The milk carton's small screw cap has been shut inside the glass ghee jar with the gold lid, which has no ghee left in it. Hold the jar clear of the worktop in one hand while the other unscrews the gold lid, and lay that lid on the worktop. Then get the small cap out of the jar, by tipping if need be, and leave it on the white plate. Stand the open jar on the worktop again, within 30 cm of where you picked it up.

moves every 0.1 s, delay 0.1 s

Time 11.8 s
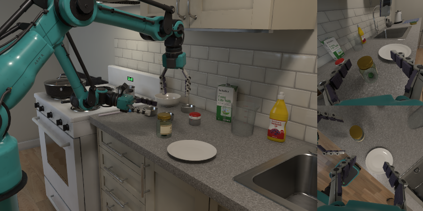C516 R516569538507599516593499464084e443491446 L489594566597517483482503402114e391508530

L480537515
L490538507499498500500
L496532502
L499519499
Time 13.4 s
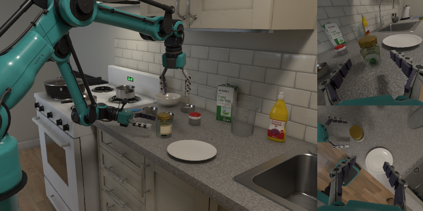C516 R516569538507599516593499464084e443491446 L496614570598517487487500401102e399527534

L537510493
L528506494501499500497
L520503496
L512501497
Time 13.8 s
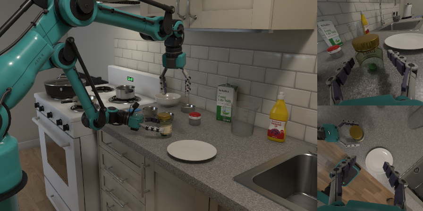C516 R516569538507599516593499464084e443491446 L506617569598517487487500401100e403531532

hold
L502498499500500500500
L500498499500500500460
L499498499500500500460
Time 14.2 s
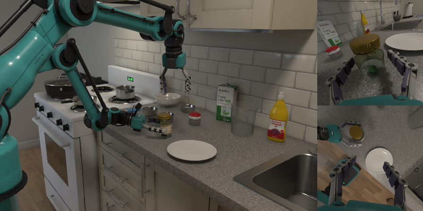C516 R516569538507599516593499464084e443491446 L508618568598517487487500401089e405532531

L499498499500500500467
hold
hold
hold
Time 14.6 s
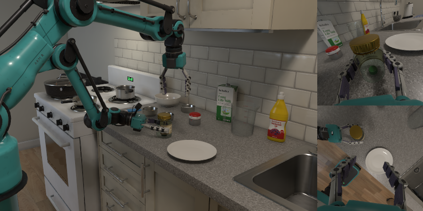C516 R516569538507599516593499464084e443491446 L508618568598517487487500401068e405532531

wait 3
L500490499
L500480499
R499499499 L500463499
R499499499 L500449497
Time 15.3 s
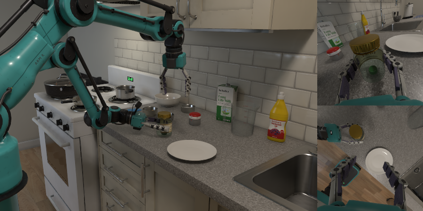C516 R516569538507599516593499464084e443491446 L508615569598518487487500401068e404530531

L502443492501502499500
R500499500 L505446485502504499500
L513461470505509498500
L520477456508514497500
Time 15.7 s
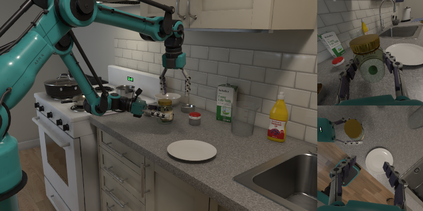C516 R516569538507599516593499464084e443491447 L509599566597518485485501401068e402517527

R500499500 L526491444510517496500
L527499441511519496500
L524502448509516497500
R499499499 L517501461507513498500
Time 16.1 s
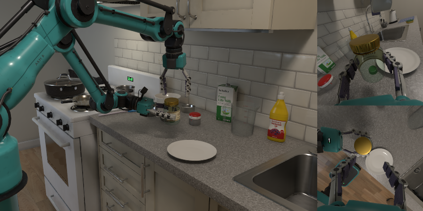C516 R516569539507599516593499464084e443492447 L517596550594517470468512406068e405515523

L510500476
hold
R499498500
hold
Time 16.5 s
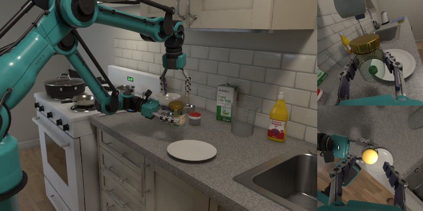C516 R516570539507598516593499464084e443492447 L521597542591517463460517410068e409516520

L499498499
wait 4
L498498500
hold
hold
hold
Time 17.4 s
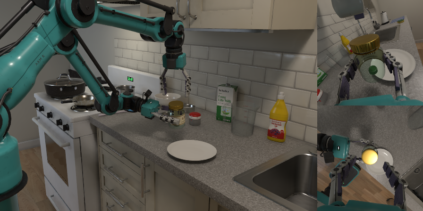C516 R516569539507599516593499464084e443492447 L520597542591517463460517410068e408516520

hold
R500503499
R500510500500500500497
R501519502
R501525503
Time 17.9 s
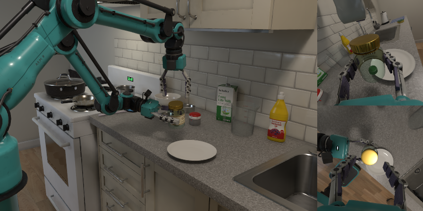C516 R517571539507598516593499464084e443492447 L520597542591517463460517410068e408516520

R501525503
R500521502
R500512501
hold
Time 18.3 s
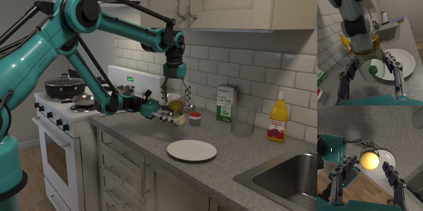C516 R517580541507599516593499464081e445495450 L520597542591517463460517410068e408516520

hold
R499499499500500500465
hold
hold
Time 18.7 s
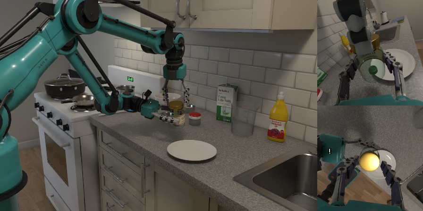C516 R517580541506599516593500464061e445496450 L520597542591517463460517410068e408516520

hold
R500499498500498499500
R500499498499488498500
R500499498498474495500
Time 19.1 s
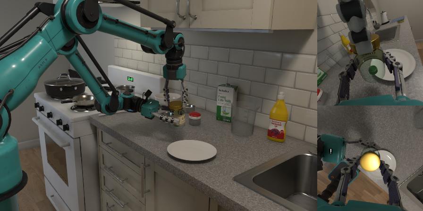C516 R517580541506599516594500465059e445496450 L521597542591517463460517410068e408516520

R500498498496455492500
R500498498496440490500
R500499498495430488500
R500499499495427488500
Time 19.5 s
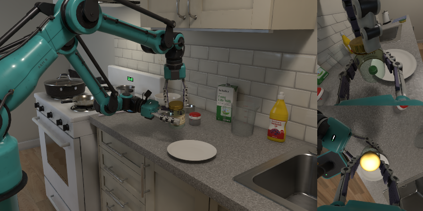C516 R517580541506599516598491519059e445496450 L520597542592517464461517410068e409516520

R500498499495426488500
R500498498495427488500
R500498498495427488500
R500498498495428488500
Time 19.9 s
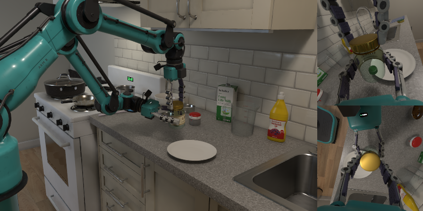C516 R517580541506599516560484578059e445496450 L520597542591517463460517410068e408516520

R500499498495428488500
R500499498495428488500
R500499498495427488500
R500498498495427488500
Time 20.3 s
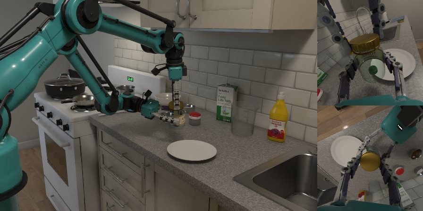C516 R517580541506599515475487596059e445496450 L521597542591517463460517410068e408516520

R500498498495427488500
R500498498495428488500
R500499498495428488500
R500499498495428489500
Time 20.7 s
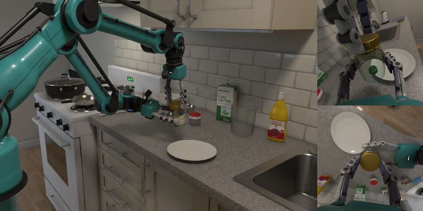C516 R517580541507599516413498549059e445496450 L521597542591518463460517410068e408516520

R500499498495428489500
R500498498495428489500
R500498498495428488500
R500498498495427488500
